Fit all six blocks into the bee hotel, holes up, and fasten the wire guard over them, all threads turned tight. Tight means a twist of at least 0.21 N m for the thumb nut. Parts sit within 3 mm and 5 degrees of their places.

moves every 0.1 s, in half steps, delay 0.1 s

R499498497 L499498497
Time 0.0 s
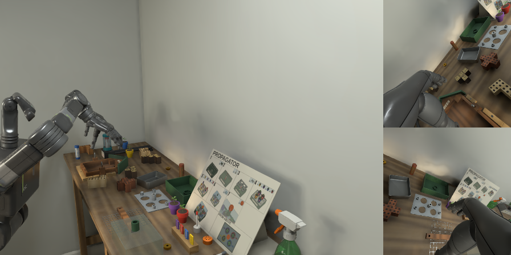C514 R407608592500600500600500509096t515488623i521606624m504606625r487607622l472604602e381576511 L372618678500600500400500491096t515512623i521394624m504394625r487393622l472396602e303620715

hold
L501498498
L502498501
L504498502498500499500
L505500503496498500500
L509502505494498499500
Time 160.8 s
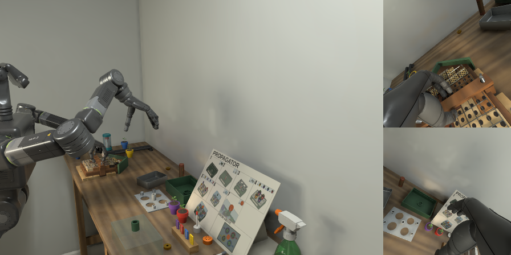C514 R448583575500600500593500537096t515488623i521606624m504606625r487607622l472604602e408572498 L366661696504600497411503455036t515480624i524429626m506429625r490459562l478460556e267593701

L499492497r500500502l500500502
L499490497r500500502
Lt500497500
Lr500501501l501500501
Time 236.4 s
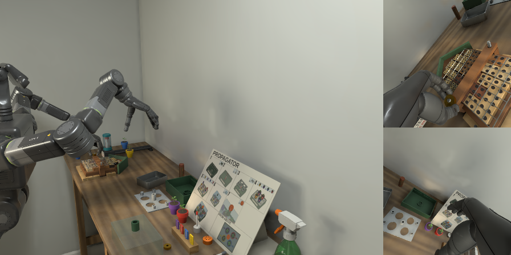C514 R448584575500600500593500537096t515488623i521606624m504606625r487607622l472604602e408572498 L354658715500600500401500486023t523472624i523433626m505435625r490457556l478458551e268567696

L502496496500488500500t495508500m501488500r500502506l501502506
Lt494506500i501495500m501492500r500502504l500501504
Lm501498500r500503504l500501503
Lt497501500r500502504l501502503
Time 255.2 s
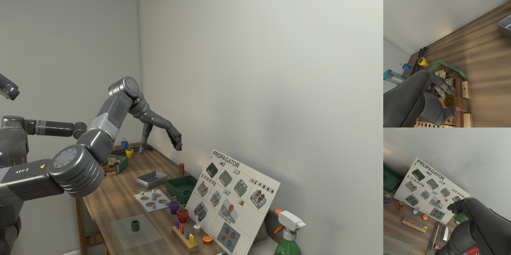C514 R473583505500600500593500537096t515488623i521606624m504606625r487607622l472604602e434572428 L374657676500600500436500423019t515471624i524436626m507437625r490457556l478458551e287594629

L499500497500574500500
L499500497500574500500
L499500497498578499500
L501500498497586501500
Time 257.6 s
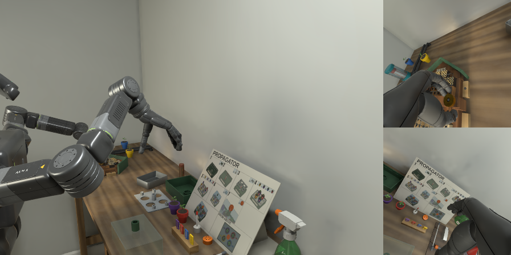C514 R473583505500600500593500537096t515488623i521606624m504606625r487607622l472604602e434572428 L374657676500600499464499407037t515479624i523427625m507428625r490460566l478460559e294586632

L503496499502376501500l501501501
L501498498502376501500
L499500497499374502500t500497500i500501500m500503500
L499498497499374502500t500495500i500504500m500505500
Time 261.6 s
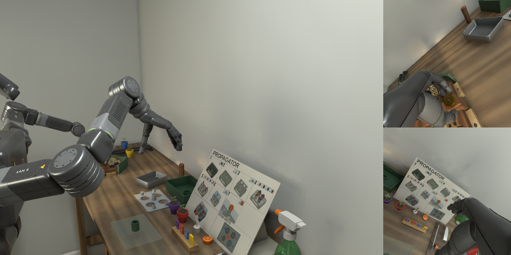C514 R474584505500600500593500537096t515488623i521606624m504606625r487607622l472604602e434572428 L374657676499600500413499450036t515479624i524428625m506427626r490460563l479461558e291578629

L501498498500438500500r500500502
L502496501501436498500
L500498500500424500500
L501496498500404500500
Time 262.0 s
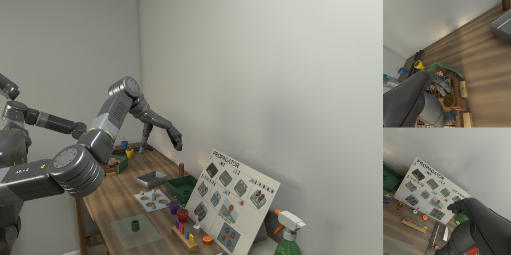C514 R474583505500600500593500537096t515488623i521606624m504606625r487607622l472604602e434572428 L374657676500600500444500417036t515479624i524428625m506427626r490460566l478461559e293580630

L503496499502386501500
L503496499502378501500
L501498498502376501500
L499498497500376500500t500499500m500501500
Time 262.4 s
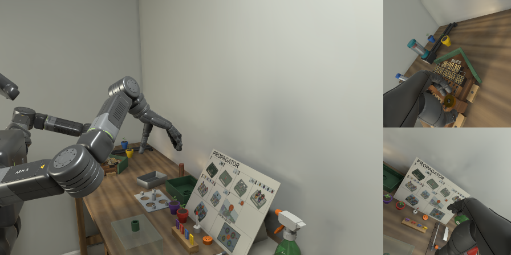C514 R473583505500600500593500537096t515488623i521606624m504606625r487607622l472604602e434572428 L375657676501600500505500400036t515479624i524428625m506427626r490460566l478461559e301588634

L499500497499376502500t500495500i500505500m500506500
L499498497499374502500e605566511
L500498496498406504500t500495500i500505500m500506500
L501496494499450502500t499495500i500505500m500506500
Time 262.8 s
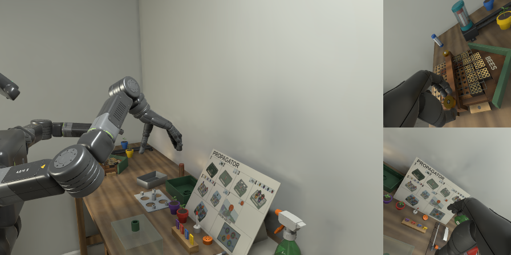C514 R474584505500600500593500537096t515488623i521606624m504606625r487607622l472604602e434572428 L374657676501600500583500444027t515475625i524432625m506432626r490460566l478461559e322604638

L498498495i500505500m500506500
Lt500498500i500505500m500501500
Lt500496499i499502499m500503498
L499498497500510500500t501491498i499503499m500504498r500499498l501500498
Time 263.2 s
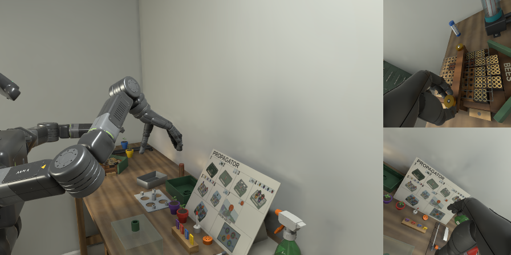C514 R474584505500600500593500537096t515488623i521606624m504606625r487607622l472604602e434572428 L375657676500600500589500454022t515473625i524436626m506436626r490460566l478461559e324604638

L498500499500550500500t501490497r500500497
L498500499500590500500i499504499r500500497l501500497
L496500498500616500500r500500497
L498500499500622500500t500490497i499505498m500505498r500500497l500500498
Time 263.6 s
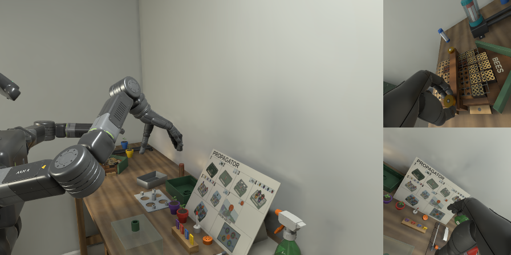C514 R474584505500600500593500537096t515488623i521606624m504606625r487607622l472604602e434572428 L375657676500600500573500431020t515471624i524436625m506436625r490460563l479461557e317601638

L498500499498622499500t500489497r500500497l500500498
L498500499498622499500t500487496i499506498r500500497l500500498
L497500496498624499500t500487497i499505499r500499497l500499498e425430467
L497500496499616497500t499487497l500499498
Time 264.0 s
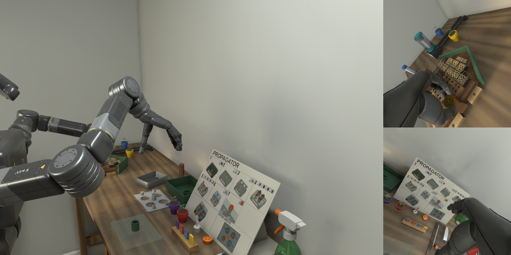C514 R474583505500600500593500537096t515488623i521606624m504606625r487607622l472604602e434572428 L375657676499600500499500400020t516472624i524436625m506437625r490460560l479460554e300588634

L499500497499598497500
L498500499499578497500t499489497i499507498m500506498r500499498l500499498
L499500497500568500500
L498500499500564500500
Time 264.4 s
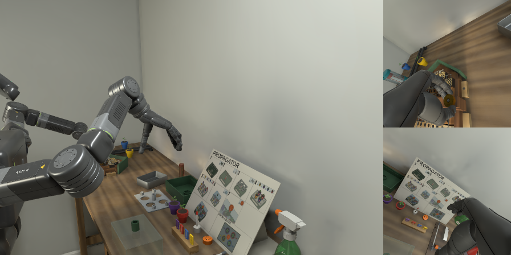C514 R473583505500600500593500537096t515488623i521606624m504606625r487607622l472604602e434572428 L374657676500600500433500426020t516470624i524435625m506436625r490459557l478459552e291578629

L498500499500560500500r499498499
L498500499498558499500
L498500499498558499500
L498500499498562499500
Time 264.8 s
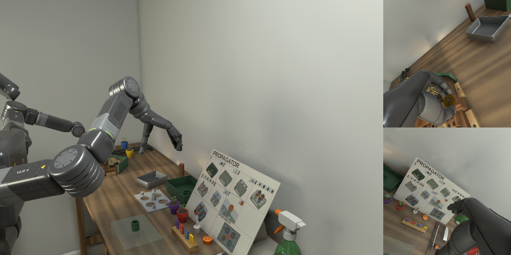C514 R474584505500600500593500537096t515488623i521606624m504606625r487607622l472604602e434572428 L374657676500600500409500458020t516470624i524435625m507436625r490457556l478459551e291581629

L498500499500572500500
L501498498500582500500
L501498498498594499500
L501498498498606499500
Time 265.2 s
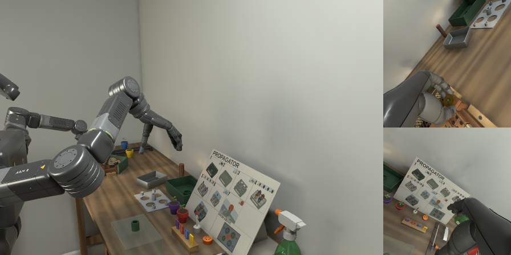C514 R474584505500600500593500537096t515488623i521606624m504606625r487607622l472604602e434572428 L374657676500600501400500499020t516470624i524435625m507436625r490457556l478459551e293587631

L499498497498598499500t499494499i500504499m500503499
L499498497500566500500t500499500i500501500m500501500
L499498497500508500500t500501500i500499500m500499500
L499498497501444503500t500501500i500498500m500498500
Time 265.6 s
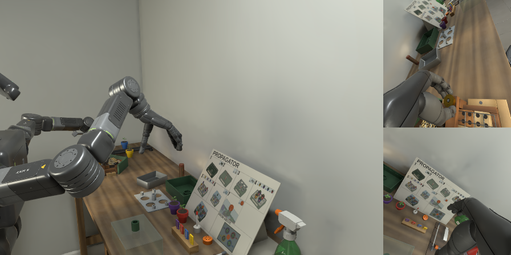C514 R474584506500600500593500537096t515488623i521606624m504606625r487607622l472604602e434572428 L375658676501600500417501556021t516472624i524435625m507436625r490457556l478459551e306594636

L497498496501404503500t500501500i500497500m500497500
L497496496500394500500t500502500i500497500m500497500
L497496496501400498500t500506500i500495500m500494500r500501502l500501502
L501496498501414498500r500502506l501502505
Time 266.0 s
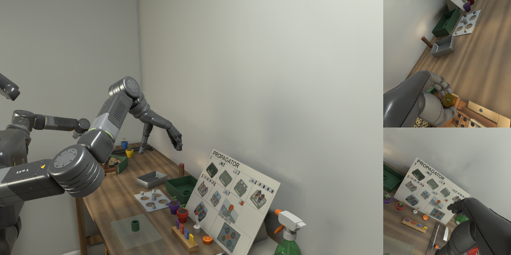C514 R473583505500600500593500537096t515488623i521606624m504606625r487607622l472604602e434572428 L374658676499600500400499502027t516474624i524431625m507432625r490457556l478459551e293586631

L502496496501430498500r500501504l500501504
L504496497501440498500r501503504
L501498498500442500500r500502504l500500502
L501498498500442500500
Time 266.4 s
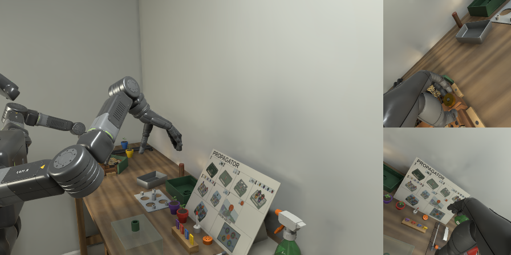C514 R474584505500600500593500537096t515488623i521606624m504606625r487607622l472604602e434572428 L374658676500600500408500461035t515478624i524428625m507428625r490459561l478460555e291580629

L502498496500442500500r500500502
L502496496500442500500r500500502l501500502e504502502
L501496498500442500500r500499502e497526505
L500496500501438498500e500540509
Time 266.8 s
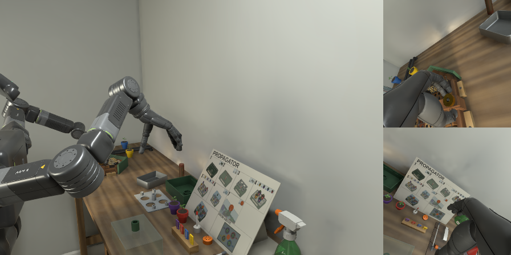C514 R474584505500600500593500537096t515488623i521606624m504606625r487607622l472604602e434572428 L374658675499600499432499427036t515478624i524428625m507428625r490461565l478460558e293577629

L500498500502416501500l500500501
L500498500502392501500l500501501
L503496499502378501500
L503496499502376501500
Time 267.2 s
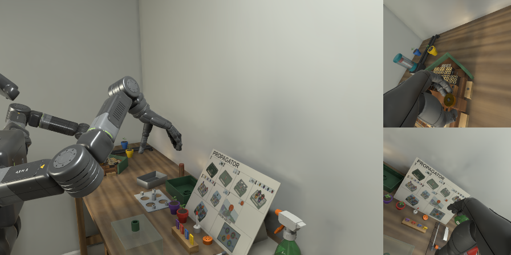C514 R473583505500600500593500537096t515488623i521606624m504606625r487607622l472604602e434572428 L374658676500600500485500401036t515478624i524428625m507428625r490460566l478461559e299586634

L503498499500376500500
L501498498500376500500t500497500i500503500m500503500
L500500496499382502500t500495500i500505500m500505500
L498500495499388502500i500505500m500505500e594554507
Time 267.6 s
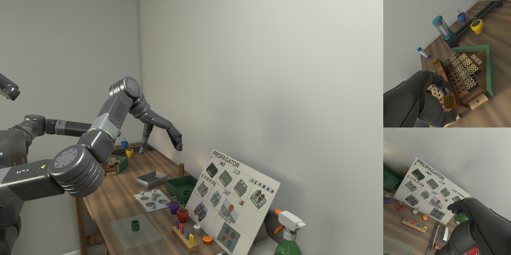C514 R474584505500600500593500537096t515488623i521606624m504606625r487607622l472604602e434572428 L374657676501600501562500422033t515477624i524429625m507429625r490460566l478461559e316601638

L498500495499422502500t499496500i500505500m500505500
L499496497499464502500t499496500i500505500m500505500
L497498496499522502500t500501500i500505500m500505500
L496498498500574500500i499505500m500501500
